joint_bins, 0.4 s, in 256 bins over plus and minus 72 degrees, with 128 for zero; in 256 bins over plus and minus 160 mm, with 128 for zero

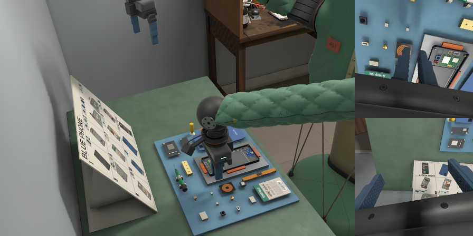R joints 129 47 -110 93 -64 97 -137, 781 -300 343, 0 0 -100, 0 100 0, 110. L joints 114 31 -119 95 110 -73 39, 828 115 73, 0 0 -100, -29 -96 0, 15. Torso joints 540. Camera 1265 716 829, -39 -70 -60, -83 55 -10

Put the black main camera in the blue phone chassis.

128 128 128 128 128 128 128 255 126 134 127 120 127 126 113 52 128
